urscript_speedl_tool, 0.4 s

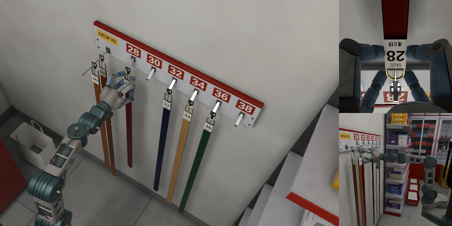R -80 1187 980, 50 0 86, -61 -71 36, 49, tips 0 -33 155, 33 0 156, 0 35 157, -35 0 157. Base. Camera 2443, 7 82 57, 100 -9 0

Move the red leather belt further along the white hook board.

speedl(in_tool([0.003, -0.002, 0.001, 0.00, 0.00, 0.00]), a=5)
rq_move(201)
set_thumb([0.000, 0.000, 0.000])
set_index([0.000, 0.003, 0.000])
set_middle([-0.003, 0.000, 0.000])
set_ring([0.000, 0.000, 0.000])
set_base([0.000, 0.000, 0.000])
